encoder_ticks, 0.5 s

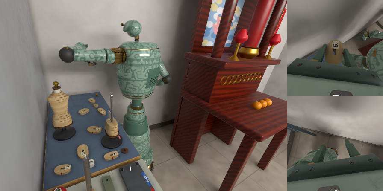R joints -41 6 6 113 24 -45 6, 207 -300 733, 49 0 -87, 0 -100 0, 62. L joints 103 74 -96 127 126 -55 -10, 407 180 1159, 24 -68 -69, -94 -33 0, 54. Torso joints 405. Base. Camera -744 1014 1485, 50 -76 -42, -81 -58 8
1582,2119,2120,3334,2321,1532,2122,62,3217,2888,956,3490,3479,1422,1930,54,405,0,0,2048

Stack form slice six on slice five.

1582,2118,2119,3334,2321,1532,2122,62,3240,2800,1015,3460,3670,1300,1827,50,405,0,0,2048
